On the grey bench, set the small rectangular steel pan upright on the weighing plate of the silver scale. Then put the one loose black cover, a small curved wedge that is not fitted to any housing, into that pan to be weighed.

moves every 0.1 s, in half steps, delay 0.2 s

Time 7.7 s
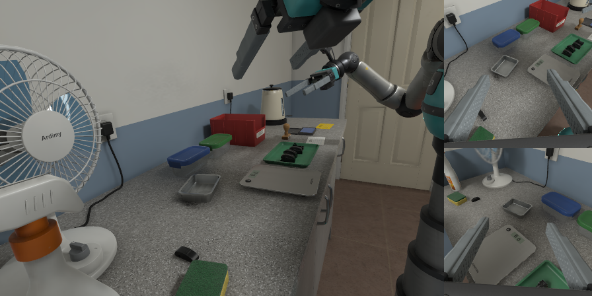C517 R559520446414535463465512593080e665539461 L518499338476546585595493531080e573523273

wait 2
Le490510510
Le484518520
L499502502500500500460e484518520
L491516514500498498500e491514514
L480532529497494497500
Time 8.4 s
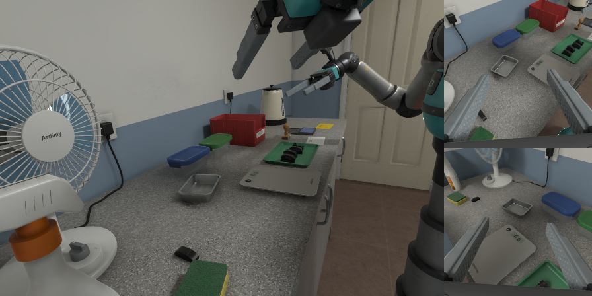C517 R559520446414535463465512593080e665539461 L518499338476546586595493531080e571525275

L471548544495486495500
L463560552491478490500
L459564555489472488500
L460566557487470487500
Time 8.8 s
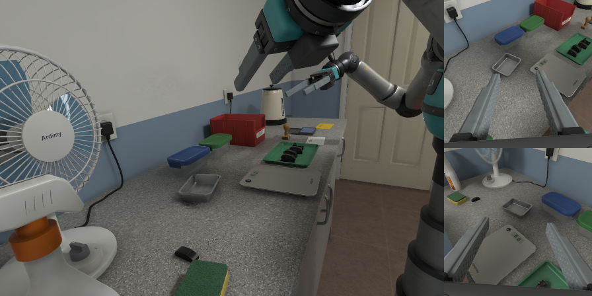C517 R559520446414535463465512593080e665539461 L514505344472548583593491536044e570528277

L460566557487470487500
L459566555489468486500
L463562552489470488500
L465556545489472488500e454448506
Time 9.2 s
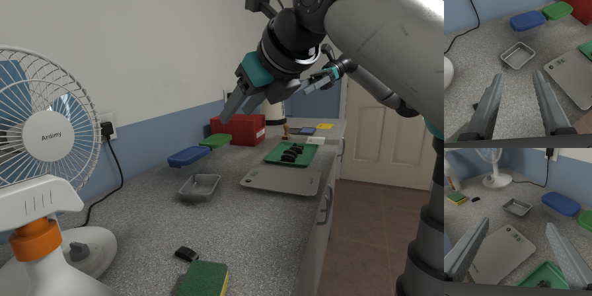C517 R559520446414535463465512593080e665539461 L505519357462559571582487555040e568524276

L464554541489472488500e448476531
L463558543489472488500e446526562
L461562552489470488500
L461564554487470487500
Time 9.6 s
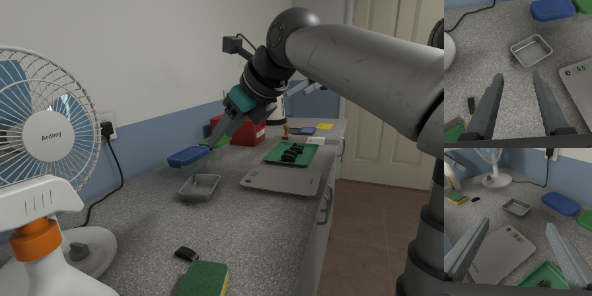C517 R559520446414535463465512593080e665539461 L497532367454568557567485573040e558516279

L461562554487470487500
L463564554487470489500
L463564554487470489500
L463564552489470488500
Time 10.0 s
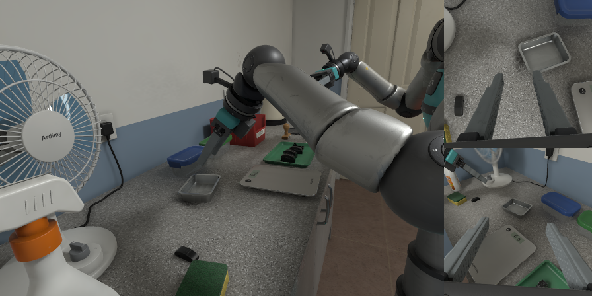C517 R559520446414535463465512593080e665539461 L489546379451578540548486587040e547527300

L466560547491474490500
L472552539494484493500
L480538529
L491520514500498500500
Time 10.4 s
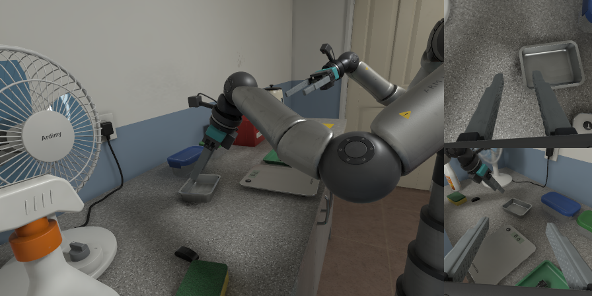C517 R559520446414535463465512593080e665539461 L481560390452585522527490596040e542531322

hold
hold
hold
L494520501
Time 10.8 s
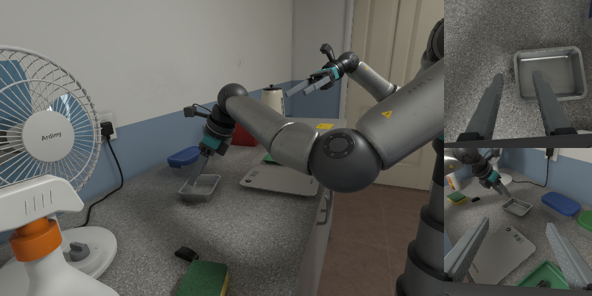C517 R559520446414535463465512593080e665539461 L478565394452586520524491597040e542531327

L491540504
L491552506500498500500
L491552506
L495544505
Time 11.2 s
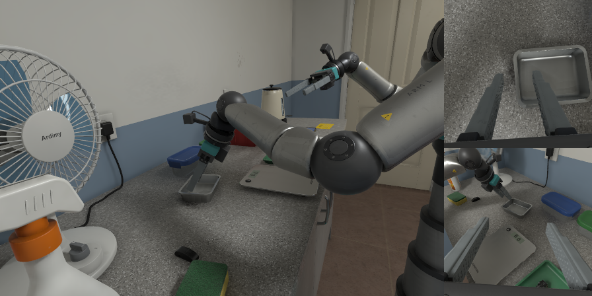C517 R559520446414535463465512593080e665539461 L477570395452586520524491597040e543532328

L497532503
L498518500
hold
hold
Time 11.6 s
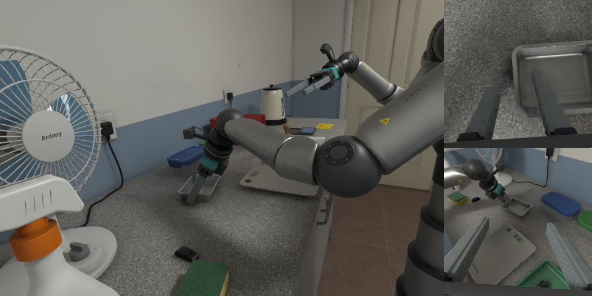C517 R559520446414535463465512593080e665539461 L476579396452586519523491597040e544535330

hold
L500500500500500500460
hold
hold
hold
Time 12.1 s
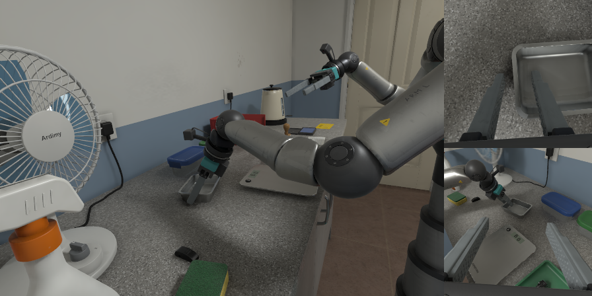C517 R559520446414535463465512593080e665539461 L476579396452586519523491597032e545535330

hold
hold
hold
hold
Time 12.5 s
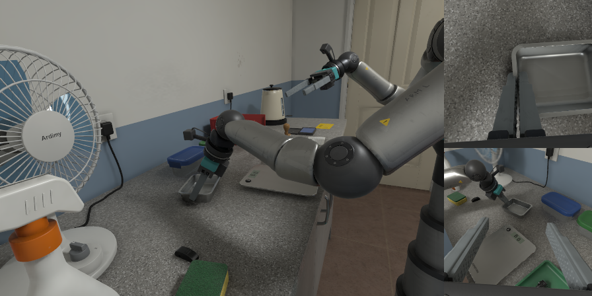C517 R559520446414535463465512593080e665539461 L476579396452586519523491597003e545535330

L502488500
L506466501
L517442502500502500500
L536430504500504500500
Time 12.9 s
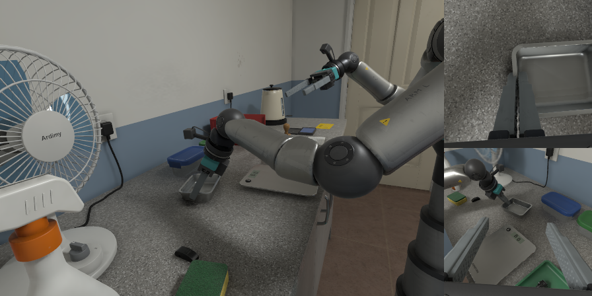C517 R559520446414535463465512593080e665539461 L476578396452586519523491597002e544535330

L557434507500506500500
L578452511500508498500
L593472511500510498500
L600486514500512500500e508506480
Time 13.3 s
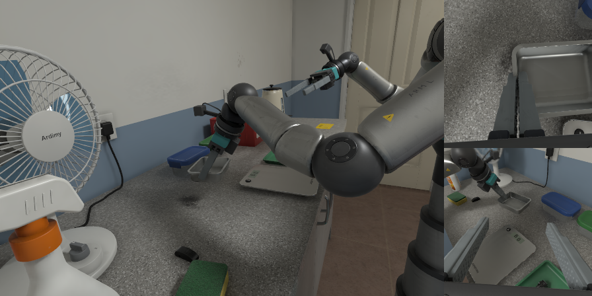C517 R559520446414535463465512593080e665539461 L486564397452585521527491596002e543533327

L602496514500510500500e499496478
L603502511500510498500e496490482
L601506512500512498500e495490489
L602510514500512498500e495490495
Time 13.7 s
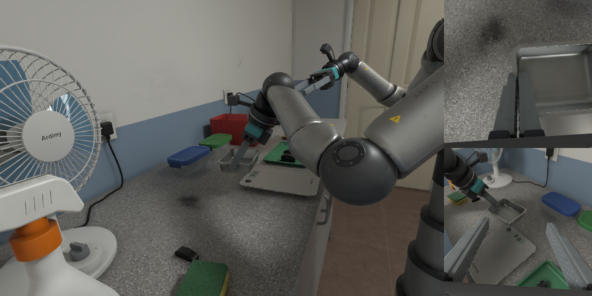C517 R559520446414535463465512593080e665539461 L507561400454585525534492594002e544534323

L597520511500510498500e498498500
L587528511500510498500e503508505
L570534511501508498500e503508505
L549536507e505506503
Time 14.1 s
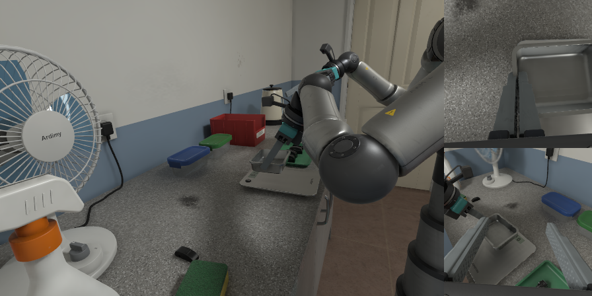C517 R559520446414535463465512593080e665539461 L528564402456585528542492590002e543532321

L529528502
L513514501
hold
hold
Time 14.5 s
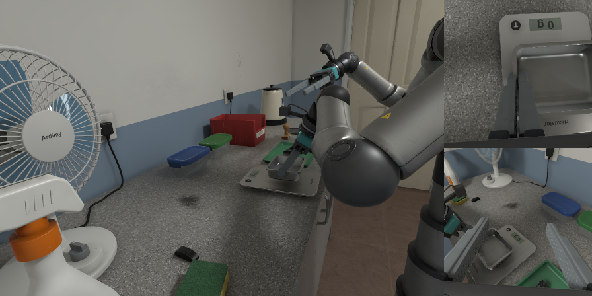C517 R559520446414535463465512593080e665539461 L537570403457585530544491589002e545534322

hold
L498510499
L498522499
L498524500500502500500
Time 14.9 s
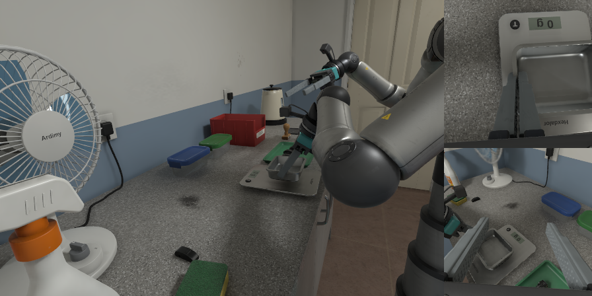C517 R559520446414535463465512593080e665539461 L537570404457585530544491589002e545534322

L500518500
L500510500500500500500
hold
hold
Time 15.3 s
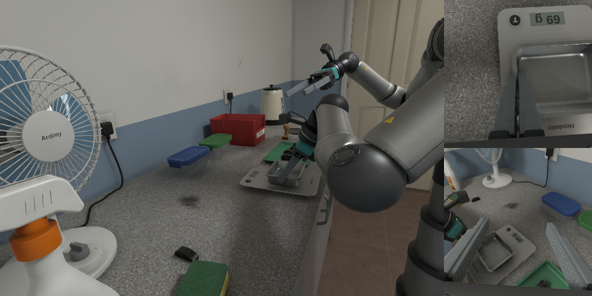C517 R559520446414535463465512593080e665539461 L537575404457585530545491589002e546535321

L500502498498500499540
L500502500498500499540
L500500500500500500540
L500494500500500500540
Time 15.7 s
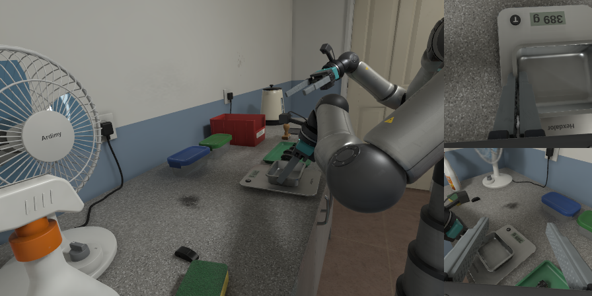C517 R559520446414535463465512593080e665539461 L537575404458586529544491589007e546535321

L503478493
L499458488
L492440475
L481430463
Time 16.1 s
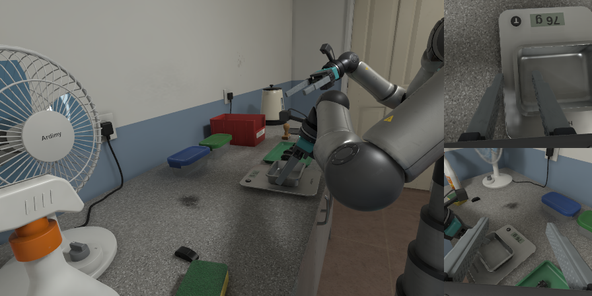C517 R559520446414535463465512593080e665539461 L537572403458586529544491589043e545535321

L462442449498502500500
L445462439
L433482431499502502500
L431496432497502503500
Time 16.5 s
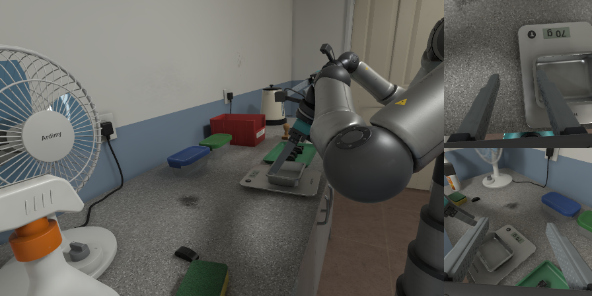C517 R559520446414535463465512593080e665539461 L531559394458586529545492589052e542528315

L429504432496502501500
L427506433496502501500
L427506431499504502500
L427506433499504502500
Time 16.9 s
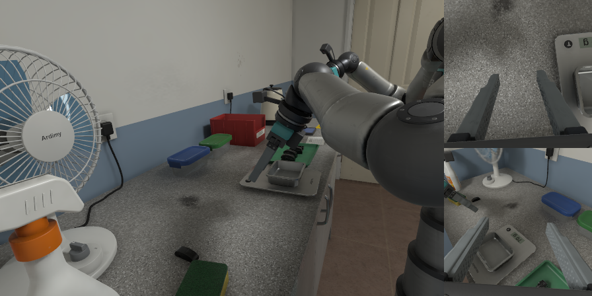C517 R559520446414535463465512593080e665539461 L516558379457586528547495588052e544519297

L429506432497502503500
L427506433497502503500
L427510431
L429514432499502502500
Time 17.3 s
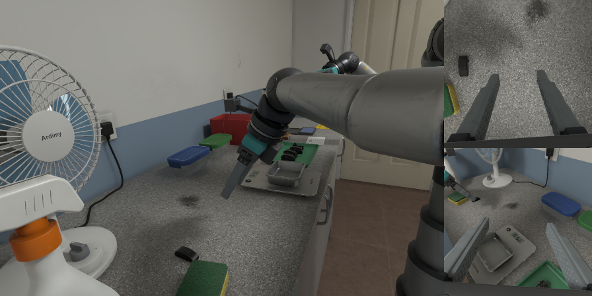C517 R559520446414535463465512593080e665539461 L500559364456586527549497587052e549510285

L434520437497504503500
L437526441
L450530452
L463530465498500500500
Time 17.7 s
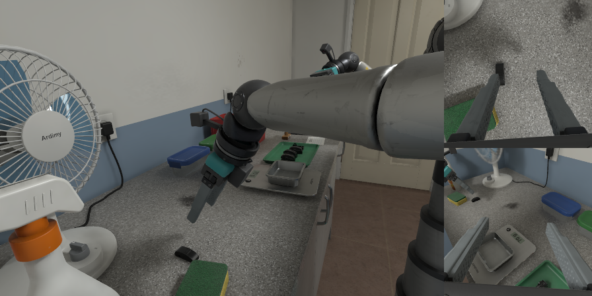C517 R559520446414535463465512593080e665539461 L485563350456586527551499586052e553506280

L482520484
hold
hold
L502500500
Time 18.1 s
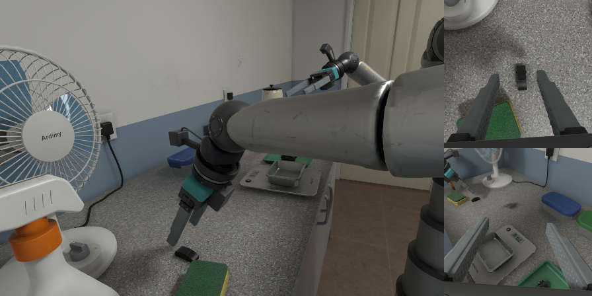C517 R559520446414535463465512593080e665539461 L478568344456586527551500586052e553507281

L500504500
L497520505500502500500
L494538510500506500500
L492548510500508500500e491518514
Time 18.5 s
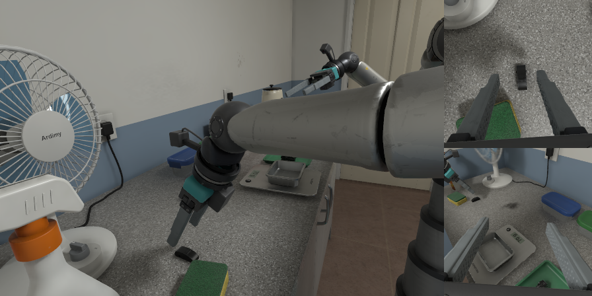C517 R559520446414535463465512593080e665539461 L478568344456586526551500586052e553507281

L492548508500506502500
L494540508
L497532505
L498518500
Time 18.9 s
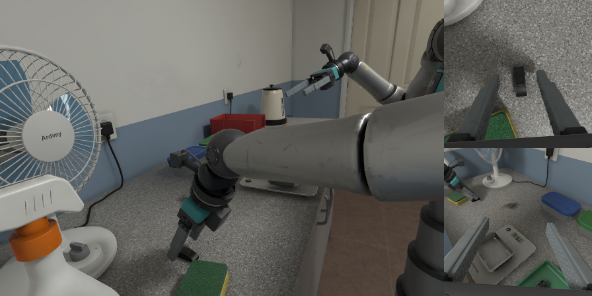C517 R559520446414535463465512593080e665539461 L477578346457586528555500583052e551511283

hold
hold
hold
L500500500500500500461
hold
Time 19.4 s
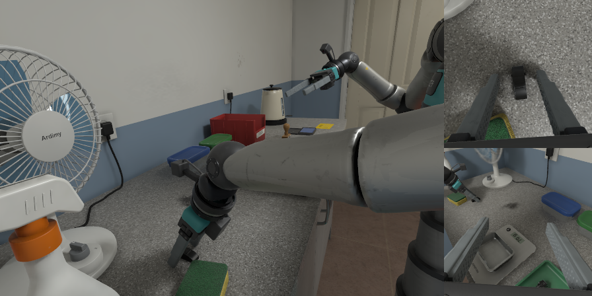C517 R559520446414535463465512593080e665539461 L476582346457586529555500583052e551513285

hold
hold
hold
hold
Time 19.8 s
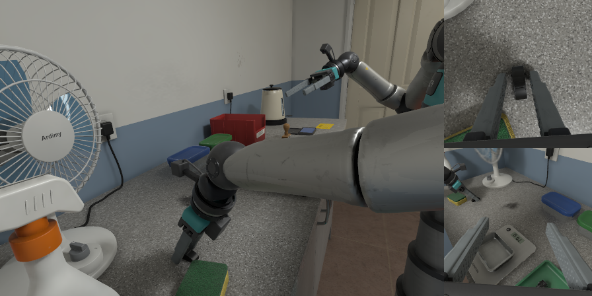C517 R559520446414535463465512593080e665539461 L476582346457586529555500583028e551513285

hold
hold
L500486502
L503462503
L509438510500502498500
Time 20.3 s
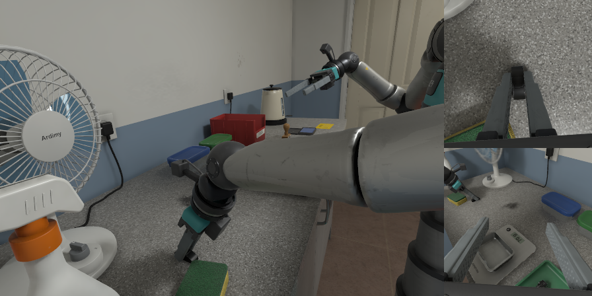C517 R559520446414535463465512593080e665539461 L476582346457586529555500583016e551513285

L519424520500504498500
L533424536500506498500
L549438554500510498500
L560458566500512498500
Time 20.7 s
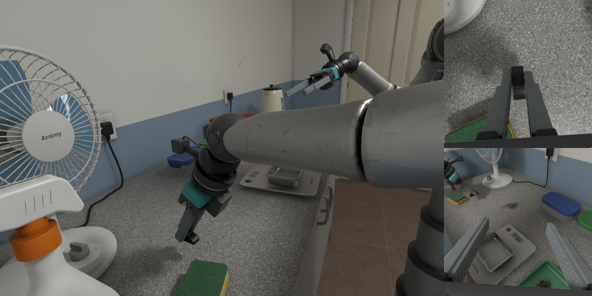C517 R559520446414535463465512593080e665539461 L478570348458586529556500583017e551509283

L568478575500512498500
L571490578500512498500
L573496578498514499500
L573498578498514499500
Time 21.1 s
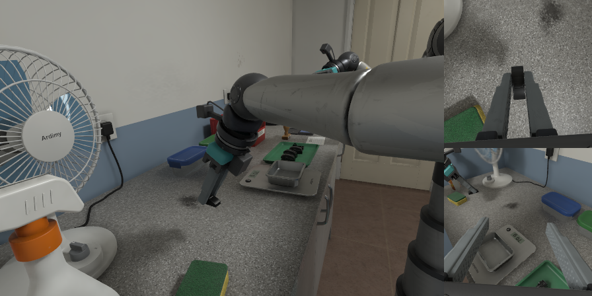C517 R559520446414535463465512593080e665539461 L491560362461586532563500578017e549508284

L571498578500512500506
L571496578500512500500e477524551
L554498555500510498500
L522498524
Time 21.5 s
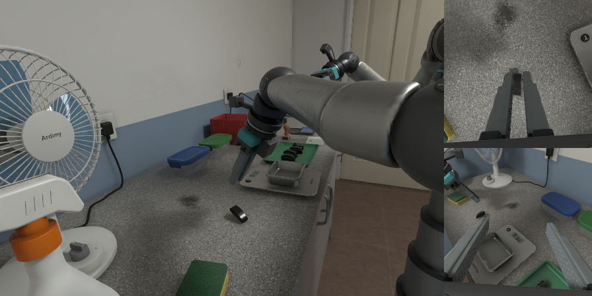C517 R559520446414535463465512593080e665539461 L507559379464587534570501572013e545514293

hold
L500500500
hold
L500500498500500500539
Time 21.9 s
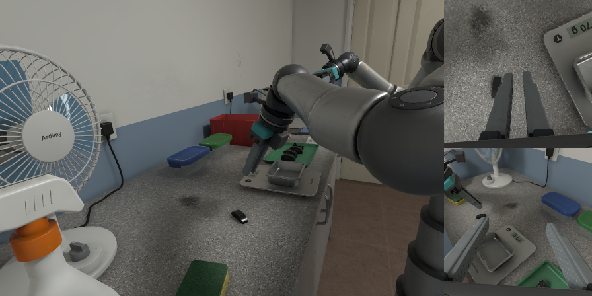C517 R559520446414535463465512593080e665539461 L514558386466587535573500569013e543516298

L490504484500506500500
L478508466500512500500
L469520454500520498500
L466530448500524498500
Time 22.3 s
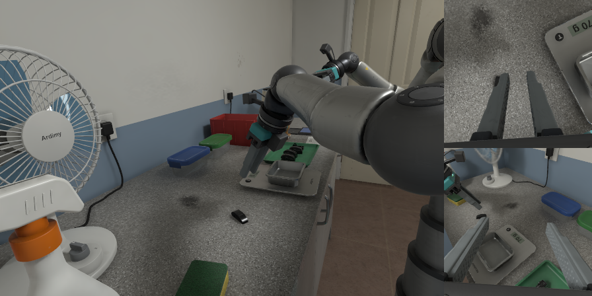C517 R559520446414535463465512593080e665539461 L512559384467587536575500566028e543516297

L472536457500522500500
L483536469500518500500
L492526483
hold
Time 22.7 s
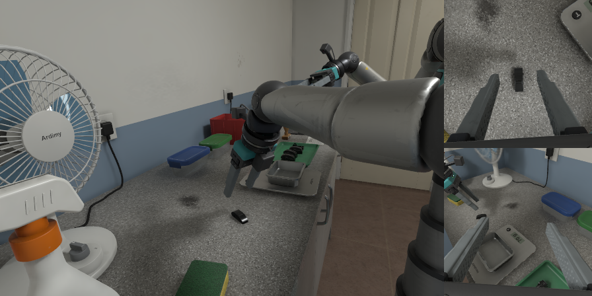C517 R559520446414535463465512593080e665539461 L506566374474588541585500553052e548511288

hold
L500500500
L500502500
L501518506500502500500
L503536512
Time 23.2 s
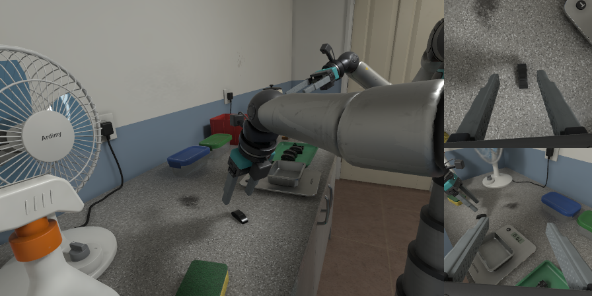C517 R559520446414535463465512593080e665539461 L505568373475588541586500551052e549511287

L501550514
L501552512
L500546510
L499532506
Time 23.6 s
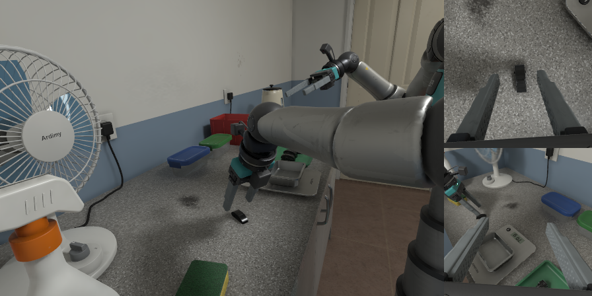C517 R559520446414535463465512593080e665539461 L505575375476588542586500551052e548515289

L500518502
L500506500
hold
hold
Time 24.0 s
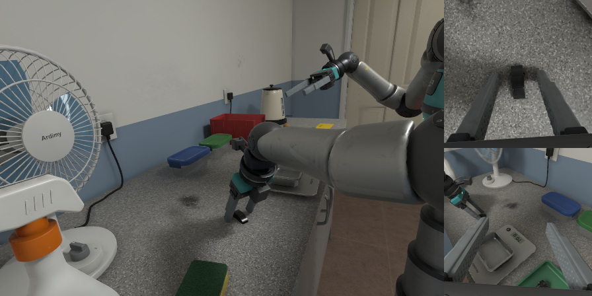C517 R559520446414535463465512593080e665539461 L505582376476588541586500551052e549518291

L500500500500500500460
hold
hold
hold
hold
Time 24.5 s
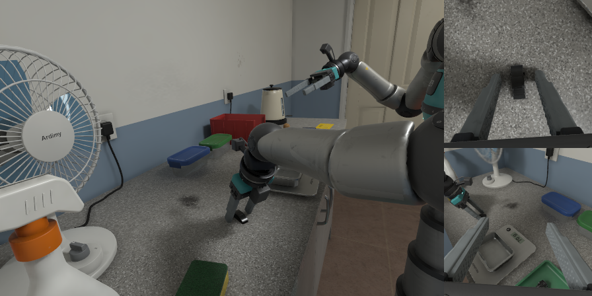C517 R559520446414535463465512593080e665539461 L505582376476588541586500551042e549518291

hold
hold
hold
L500496500500500500495
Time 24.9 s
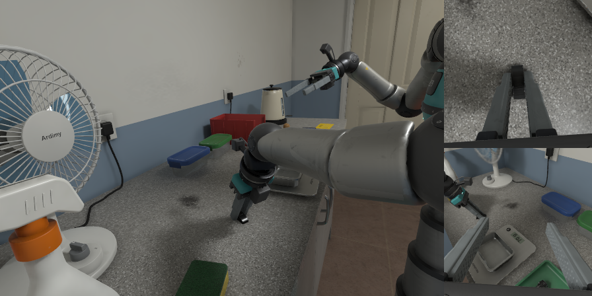C517 R559520446414535463465512593080e665539461 L505582376476588541586500551016e549518291

L502478501
L503456505
L509438512
L519426520500498500500
L533430536
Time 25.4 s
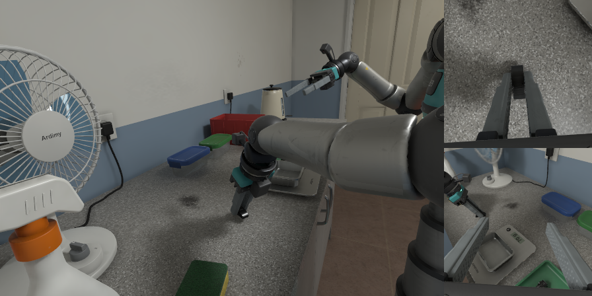C517 R559520446414535463465512593080e665539461 L506577377476588542586500551016e548517290

L547440551500498500500
L555460561498496499500
L560478566e473520562
L564490572500496500500e477524569
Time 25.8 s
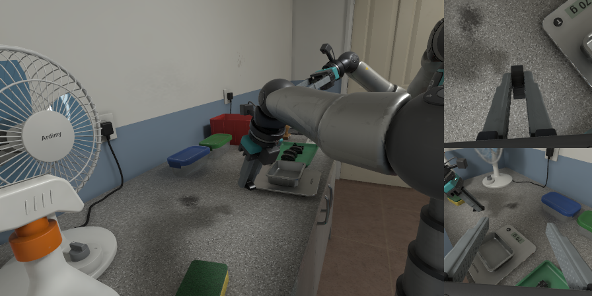C517 R559520446414535463465512593080e665539461 L513563384475588541586500552016e545515294

L566494571
L566500571500498500500
L566506571500498500500
L560510566500496500500
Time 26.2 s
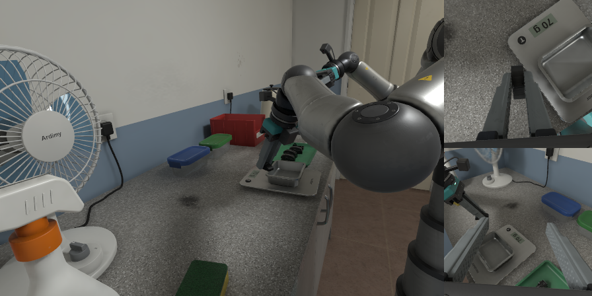C517 R559520446414535463465512593080e665539461 L526559399474588540584500554016e540521309

L555516559
L544520547
L532522532
L518516516
